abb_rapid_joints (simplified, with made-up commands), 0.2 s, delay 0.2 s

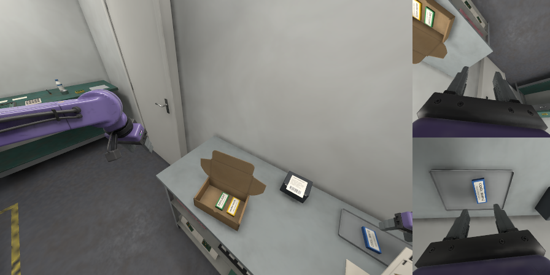R joints 74 121 87 94 -67 -68 28, 264 -720 134, 21 -16 -97, 60 80 0, 55. L joints 154 39 42 105 -38 -75 57, 532 191 383, 37 -7 -93, 17 98 0, 57. Torso joints 833. Base. Camera 136 -8 713, 80 -8 -60, -10 -100 0
T_ROB_R: MoveAbsJ [74.4,120.7,86.8,93.8,-66.8,-68.2,28.4], v10, fine, tool0;
T_ROB_R: g_MoveTo 54.9;
T_ROB_L: MoveAbsJ [154.1,38.9,41.6,105.4,-37.7,-75.1,57.0], v10, fine, tool0;
T_ROB_L: g_MoveTo 56.5;
Set_torso [832.8];
Set_base [0.0,0.0,0.0];

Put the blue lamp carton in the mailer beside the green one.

T_ROB_R: MoveAbsJ [74.0,116.3,83.6,89.5,-66.7,-66.6,28.1], v100, fine, tool0;
T_ROB_L: MoveAbsJ [153.8,38.7,41.7,105.1,-37.7,-75.0,56.9], v20, fine, tool0;
Set_base [-0.2,0.0,0.0];
